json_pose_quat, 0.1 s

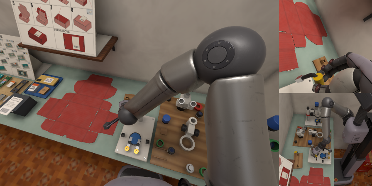R 378 102 149, 0 0 -100, 94 34 0, 13, tips 12 25 105, 19 51 105, 5 50 106, -9 36 48. Base. Camera 124 5 682, 59 5 -81, 8 -100 0
{"arm": {"position": [0.378, 0.102, 0.149], "rotation": [0.001, -0.575, -0.818, -0.002], "gripper": 0.013, "thumb": [0.012, 0.025, 0.105], "index": [0.019, 0.051, 0.105], "middle": [0.005, 0.050, 0.106], "ring": [-0.009, 0.036, 0.048]}, "base": [0.000, 0.000, 0.000]}

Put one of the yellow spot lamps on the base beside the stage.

{"arm": {"position": [0.342, 0.096, 0.147], "rotation": [-0.001, -0.657, -0.754, 0.002], "gripper": 0.000, "thumb": [0.011, 0.033, 0.103], "index": [0.019, 0.047, 0.104], "middle": [0.005, 0.046, 0.104]}}
